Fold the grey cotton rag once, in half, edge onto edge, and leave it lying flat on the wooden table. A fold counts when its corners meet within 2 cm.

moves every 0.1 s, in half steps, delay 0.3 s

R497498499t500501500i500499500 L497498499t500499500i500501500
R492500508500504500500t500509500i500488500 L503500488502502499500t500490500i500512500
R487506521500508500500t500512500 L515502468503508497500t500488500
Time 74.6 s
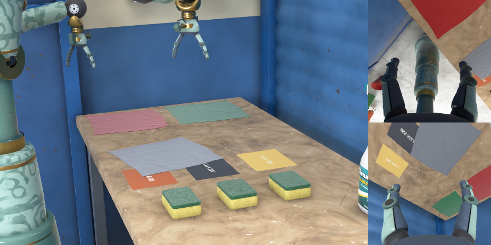C516 R502570654500600500412500547083t500451596i500549597e476519597 L418584712500600500588500453083t500550596i500451597e355548704

R481514538500514500500t500511499i500490499 L532506441503514497500t500489500i500511500
R478522555500520500500t500508499i500490499 L546510418505520496500t500492499i500510499
R476528567500524500500t500507500i500489500 L554512406506524493500t500494500i500511500
R473532570500528500500t500506500i500488500 L554514401507528491500t500495500i500511500
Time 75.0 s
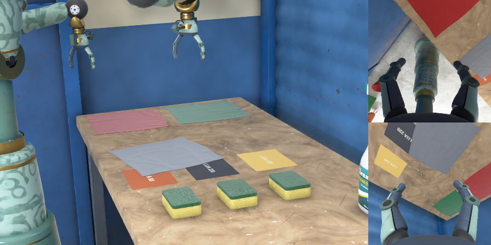C516 R500571658500600500414500551067t500460597i500538597e476522599 L421585707501600501586500449067t500540597i500461597e356549703

R472538566499528498500t500505500i500489500 L549518405508528492500t500495500i500511500e549502462
R474542561499528498500t500506500i500495500 L546520413508528492500t500494500i500505500
R477546553502530499500t500507500i500496500 L544520423508528492500t500493500i500505500
R479550548502530499500t500508500 L540522429507530491500t500492500
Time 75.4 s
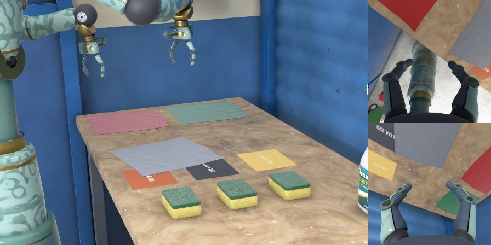C516 R496578672500600500425500566047t500469596i500526597e474533611 L433588687507600505575499434048t500532597i500473597e366551695

R482548540500526500500t500502500i500490499 L531522439508526492500t500498500i500509499
R485542532500522500500t500513497i500476492 L524520453506522493500t500487496i500524491
R488534523500518500500t500506499i500492498 L516516467504518494500t500493499i500509498
R490524513500512500500t500500501i500507501 L509512479503514497500t500499500i500493501
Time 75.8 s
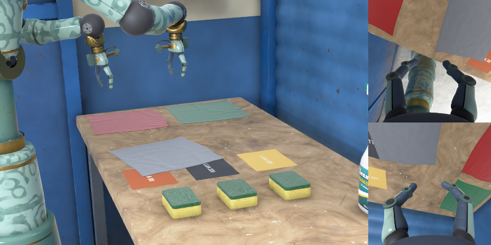C516 R491590685500600500443500582032t500477596i500520597e468542626 L443594669514599509557500418032t500523597i500480597e377552684

R493514505500506500500 L502506488i500486504
R496504502t500496501 Lt500504501
hold
hold
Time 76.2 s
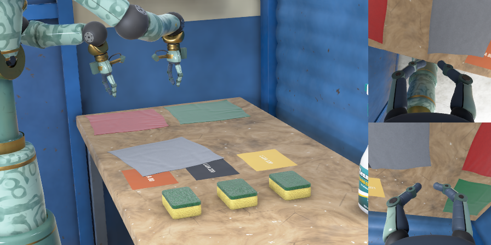C516 R490596689500600500451500587021t500481596i500513595e465544631 L446597665518598510549500413020t500518596i500487595e379551681

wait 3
R495496498 L495498498
hold
R497496497 L495498498
hold
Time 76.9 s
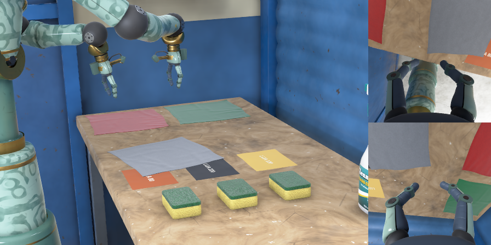C516 R490597689500600500451500587030t500479596i500520596e465544631 L446597664518598510549500413030t500521596i500480597e379551681

hold
hold
R496508500e499512503 L497508499e502506506
R496524500e499528503 L497524499e502522506
R497538499e499542503 L496538502e501538502
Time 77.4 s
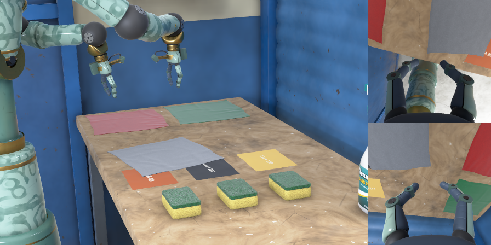C516 R490596689500600500451500587030t500479596i500520596e465544631 L446597664518598510549500413030t500521596i500480597e379552681

R497548499e497546503 L498548501e500544500
R497552497e495548504 L497552499e501546497
R497546497e497546503 L497546499e501544497
R497542499e499544503 L497542499e500542500
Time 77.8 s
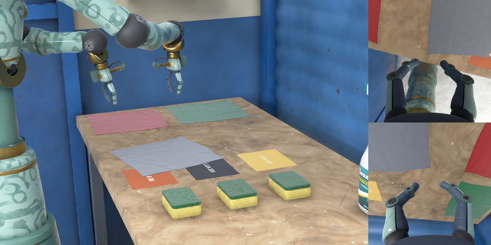C516 R490605689500600500451500587030t500479596i500520596e465552631 L446605664518598510549500413030t500521596i500480597e379559681

R497540499e500542504 L497540499e501542502
R497536499e501542502 L497538499e501540502
R497526499e504540498 L497528499e502538506
Le502522506
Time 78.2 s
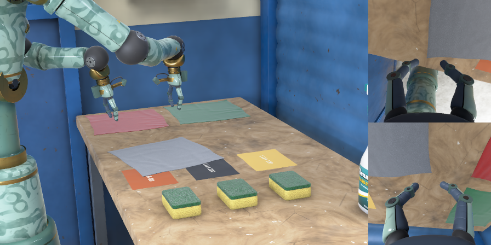C516 R490614688500600500451500587030t500479596i500520596e464560631 L446614664518598510549500413030t500521596i500480597e379566681

hold
hold
R495500498
hold
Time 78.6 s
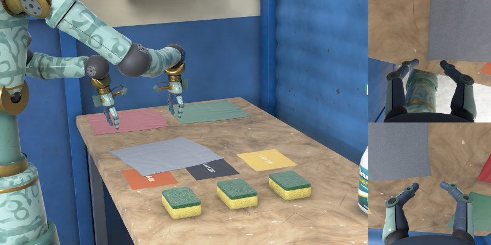C516 R490619689500600500451500587030t500479596i500520596e465568631 L446619664518598510549500413030t500521596i500480597e379574682

R497500499 L497500499
R497508499 L495508498
R499518498502502499500 L493520499501502497500
R499532498 L490532498
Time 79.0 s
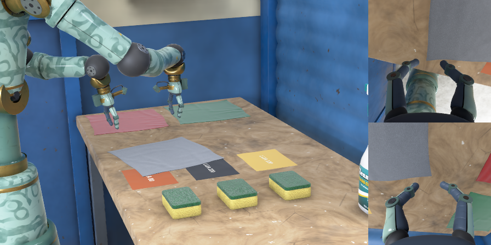C516 R490619688500600500451500587030t500479596i500520596e465567631 L446619664518598510549500413030t500521596i500480597e379574682

R499542498 L490542498
R499544498499500498500 L490544498
R499542498499502498500 L491542499500502500500
R499540498 L493540499
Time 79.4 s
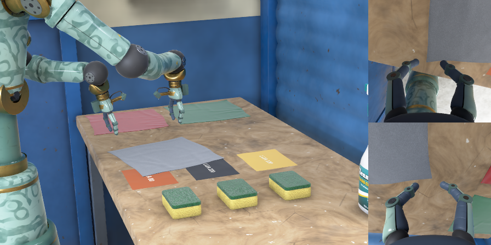C516 R490624688500600500452499588030t500479596i500520596e464568632 L445624664519598510548500412030t500521596i500480597e378575681

R497536499 L495536498
R497524499 L497526497
R497512499 L497514497
R497506499 L497506499
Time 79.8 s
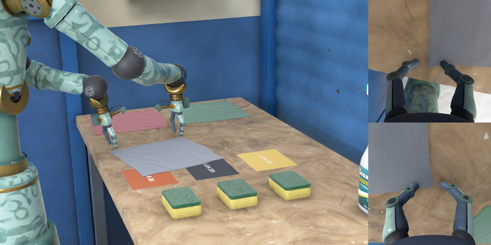C516 R491634688500600500453500588030t500479596i500520596e461570635 L444634664519598510547500412030t500521596i500480597e377577678

R497506497 L498504501
L498506501
hold
Lt500501501
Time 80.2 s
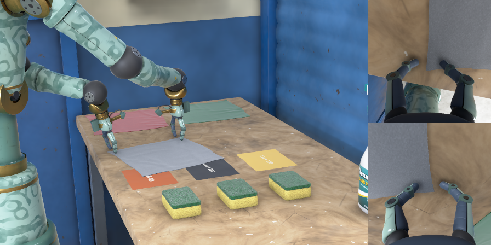C516 R491636688501600500453500588030t500479596i500520596e460570638 L444636663519598510547500412030t500520596i500479596e377577676

Ri500501501
Rt500504501i500496501 Lt500497501i500504501
Lt500496501
Lt500495500
Rt500505500i500495500 L496506502t500495500i500505500
Rt500506500 Lt500494500i500505500
Ri500494500 Lt500495500i500505500
Rt500506500 Lt500495500i500501500
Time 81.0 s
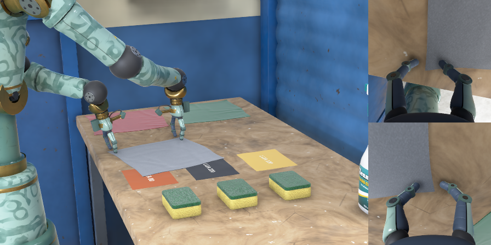C516 R491636688501600500453500588029t500480597i500520597e460570638 L444636663519598510547500412028t500518597i500479597e378577676

Rt500501500i500494500 Lt500495500
Ri500494500 Lt500495500
Rt500499500 Lt500495500
Ri500494500 Lt500496500
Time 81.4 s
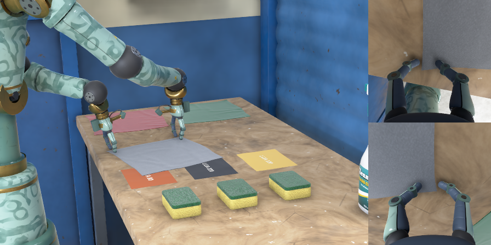C516 R491636689501600500453500588022t500485597i500517597e460570638 L444636663519598510547500412021t500512596i500480597e378577676

Lt500496500
Ri500494500 Lt500496500
Li500500501
Lt500497501
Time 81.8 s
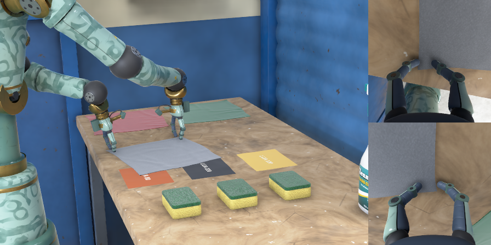C516 R491636689501600500453500588022t500483596i500516597e460570638 L444636663519598510547500412016t500507596i500480596e378577676

Ri500494500 Lt500497501
Lt500497501
Rt500502500i500496499 Lt500496500
Rt500506498i500490496 Lt500499499i500505499
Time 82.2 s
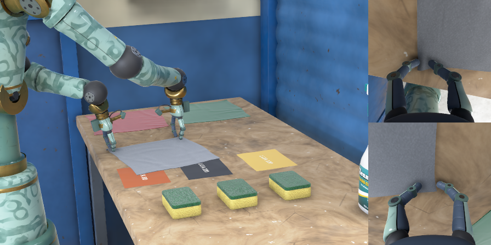C516 R490636689501600501453500588021t500483596i500515597e460570638 L444637663519598510547500412011t500503596i500481596e378577676

Rt500510497i500484494 Lt500495497i500512497
Rt500511496i500484493 Lt500492495i500518495
Li500517495
Rt500506499i500492497
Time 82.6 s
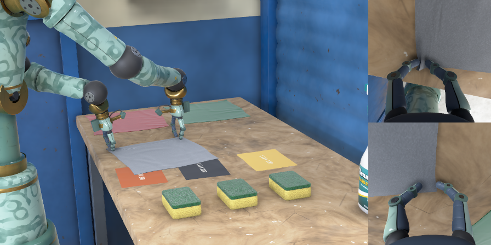C516 R491636689501600500453500588016t500485596i500512596e460570638 L444637663519598510547500412006t500498596i500481596e378577676

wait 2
Rt500507498i500492496
Ri500491496
L497500499i500513496
R496492495t500506498i500492497 L499492498t500495497i500512497
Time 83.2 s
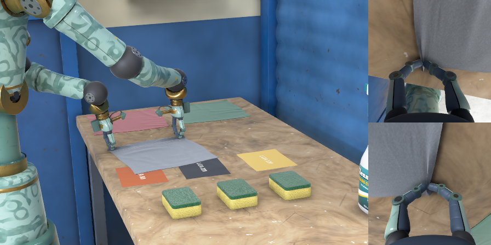C516 R491637688501600500453500588000t500492594i500503593e460570638 L444637664519598510547500412000t500496594i500486595e378577676

R498480490i500493497 L503478497
R503464481 L510462487491500495500t500496498i500509498e504492514
R505454472t500506498 L513454479484500492500t500498499i500505499
R510450463i500493497 L517450469477500488500t500498500i500504500
R514450457 L519450462474500485500i500504499
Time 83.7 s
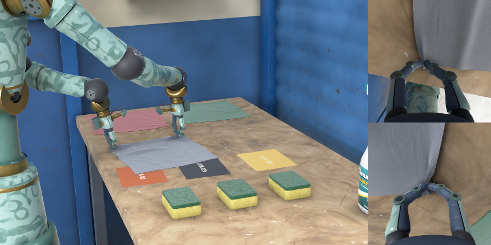C516 R491634687500600500453500588000t500492595i500503594e460570636 L445634663519598509547499412000t500497594i500486596e378577677

R515456459 L518456464475502487500
R514466466 L514464470477502488500t500497499
R507480480 L507478482486500493500i500505499
R501492493
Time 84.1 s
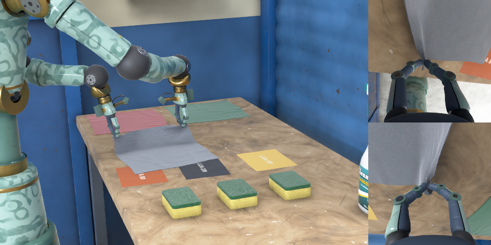C516 R494624679501600500453500588000t500492595i500503594e465568625 L450624656528596492546480414000t500497595i500486596e377577678

Li500506498
Lt500497498
hold
hold
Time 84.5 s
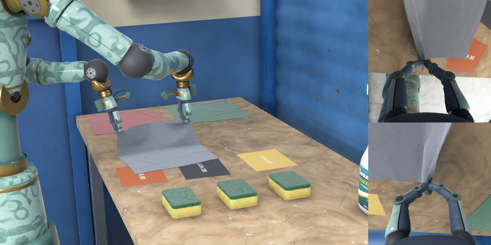C516 R496621676500600500453500588000t500492595i500503594e467566620 L452620653532594484545471416000t500497596i500486597e377577678

R500486489 L501486491488500492500
R506474478 L504472483477500486500
R514460466500502500500 L510458472471500484500
R520448455 L518448460466500482500e500500496
R525440446 L525440451466500482500e508496492
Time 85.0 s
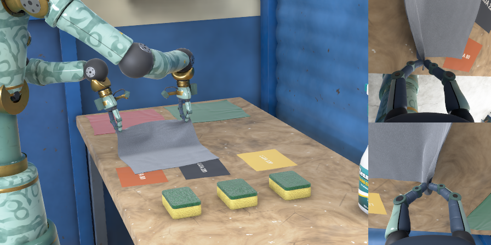C516 R497619674501600500453500588000t500492595i500503594e467566619 L452618651535591479544464418000t500497595i500486596e376578678

R528436443 L525436446466500482500e516492497
R529434440 L524436444466500482500e519486505
R528436438 L525436446466500482500e524480510
R527438441 L524438449466500482500e525478509
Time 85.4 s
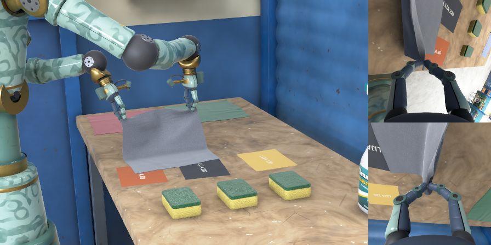C516 R502608664500600500453500588000t500492595i500503594e471560610 L457606642546578458537440429000t500497595i500486596e376578677

R525440442 L523442451466500482500e522480506
R524442444 L520444455466500482500e521482504
R522444449 L516446461466500482500e519484503
R517444463 L512446471469500483500e515486505
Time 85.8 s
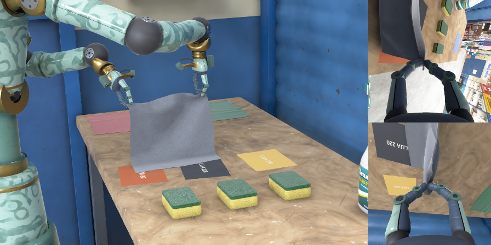C516 R509594651500600500453500588000t500492595i500503594e474548599 L463593630556558440528420447000t500497595i500486596e380575679

R509444475 L507448480474500485500e511488506
R499450487 L501454491483500490500e509490505
R495458498 L495460498
R493468503 L493468503497500499500
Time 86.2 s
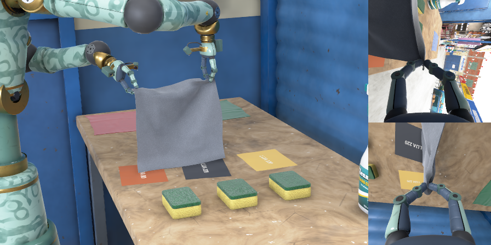C516 R514583642500600500453500588000t500492595i500503594e476535592 L467581623562535429516406469000t500497595i500486596e383571680

R492478506 L493478505
hold
R495496498
hold
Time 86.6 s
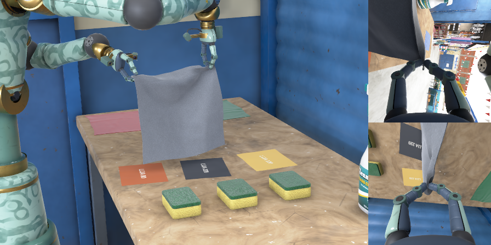C516 R513575642500600500453500588000t500492595i500503594e476533591 L467573622562528427514404474000t500497595i500486596e384570682

hold
hold
hold
hold
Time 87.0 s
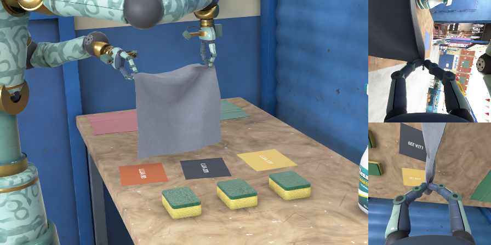C516 R513574643500600500453500588000t500492595i500503594e476532591 L467573623563528427514404474000t500497595i500486596e384569682

hold
hold
hold
hold
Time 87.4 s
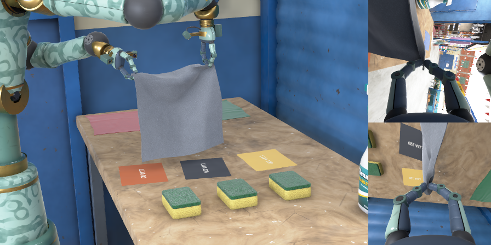C516 R513574643500600500453500588000t500492595i500503594e476532591 L467573623563528427514404474000t500497595i500486596e384570682

hold
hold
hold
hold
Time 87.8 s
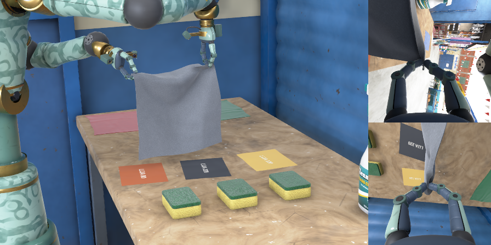C516 R513574643500600500453500588000t500492595i500503594e476532591 L467573623563528427514404474000t500497595i500486596e384570682

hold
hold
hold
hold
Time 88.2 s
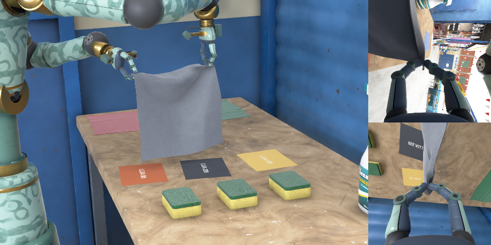C516 R513574643500600500453500588000t500492595i500503594e476532591 L467573623563528427514404474000t500497595i500486596e384570682

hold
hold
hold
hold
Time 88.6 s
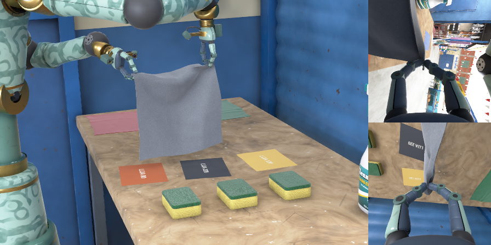C516 R513574643500600500453500588000t500492595i500503594e476532591 L467573623563528427514404474000t500497595i500486596e384570682

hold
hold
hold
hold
